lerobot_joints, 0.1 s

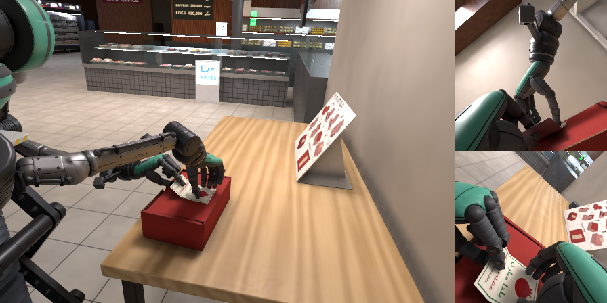R joints 59 2 -73 63 68 -47 -26, 494 176 99, 6 7 -100, 24 97 8, 35, tips 15 22 124, 21 72 125, 4 72 125, -13 72 121, -27 75 109. L joints -28 -2 4 107 149 -23 -145, 431 190 100, 85 -16 -50, -50 1 -86, 0, tips 16 -42 123, 17 -52 125, 6 -45 63, -10 -43 56, -22 -42 50. Torso joints 332. Base. Camera 603 -472 487, -6 92 -39, 100 8 4
{"right_j1.pos": 59.1, "right_j2.pos": 1.9, "right_j3.pos": -73.1, "right_j4.pos": 62.7, "right_j5.pos": 68.2, "right_j6.pos": -47.1, "right_j7.pos": -25.9, "right_grip.pos": 36, "right_thumb_x.pos": 15.0, "right_thumb_y.pos": 21.9, "right_thumb_z.pos": 124.4, "right_index_x.pos": 21.0, "right_index_y.pos": 71.7, "right_index_z.pos": 125.3, "right_middle_x.pos": 4.0, "right_middle_y.pos": 72.0, "right_middle_z.pos": 125.3, "right_ring_x.pos": -12.8, "right_ring_y.pos": 72.4, "right_ring_z.pos": 121.4, "right_little_x.pos": -27.3, "right_little_y.pos": 74.6, "right_little_z.pos": 109.4, "left_j1.pos": -27.5, "left_j2.pos": -1.8, "left_j3.pos": 3.7, "left_j4.pos": 107.4, "left_j5.pos": 149.2, "left_j6.pos": -23.0, "left_j7.pos": -145.2, "left_grip.pos": 0, "left_thumb_x.pos": 16.0, "left_thumb_y.pos": -41.7, "left_thumb_z.pos": 123.0, "left_index_x.pos": 16.6, "left_index_y.pos": -51.9, "left_index_z.pos": 125.0, "left_middle_x.pos": 6.1, "left_middle_y.pos": -45.0, "left_middle_z.pos": 63.1, "left_ring_x.pos": -10.0, "left_ring_y.pos": -43.2, "left_ring_z.pos": 55.8, "left_little_x.pos": -22.0, "left_little_y.pos": -42.0, "left_little_z.pos": 50.4, "t1.pos": 332.0, "forward.pos": 0.0, "left.pos": 0.0, "turn_left.pos": 0.0}

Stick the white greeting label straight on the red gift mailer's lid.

{"right_j1.pos": 58.5, "right_j2.pos": 1.3, "right_j3.pos": -73.2, "right_j4.pos": 61.3, "right_j5.pos": 68.4, "right_j6.pos": -46.3, "right_j7.pos": -27.0, "right_grip.pos": 36, "right_thumb_x.pos": 15.1, "right_thumb_y.pos": 21.8, "right_thumb_z.pos": 124.4, "right_index_x.pos": 21.0, "right_index_y.pos": 71.7, "right_index_z.pos": 125.3, "right_middle_x.pos": 4.0, "right_middle_y.pos": 72.0, "right_middle_z.pos": 125.2, "right_ring_x.pos": -12.7, "right_ring_y.pos": 72.4, "right_ring_z.pos": 121.3, "right_little_x.pos": -27.3, "right_little_y.pos": 74.7, "right_little_z.pos": 109.4, "left_j1.pos": -27.4, "left_j2.pos": -1.7, "left_j3.pos": 3.7, "left_j4.pos": 107.2, "left_j5.pos": 149.2, "left_j6.pos": -23.0, "left_j7.pos": -145.2, "left_grip.pos": 0, "left_thumb_x.pos": 18.4, "left_thumb_y.pos": -53.1, "left_thumb_z.pos": 118.5, "left_index_x.pos": 18.7, "left_index_y.pos": -40.2, "left_index_z.pos": 120.2, "left_middle_x.pos": 6.1, "left_middle_y.pos": -45.0, "left_middle_z.pos": 63.0, "left_ring_x.pos": -10.2, "left_ring_y.pos": -43.4, "left_ring_z.pos": 55.7, "left_little_x.pos": -21.6, "left_little_y.pos": -42.0, "left_little_z.pos": 50.3, "t1.pos": 331.9, "forward.pos": 0.0, "left.pos": 0.0, "turn_left.pos": 0.0}
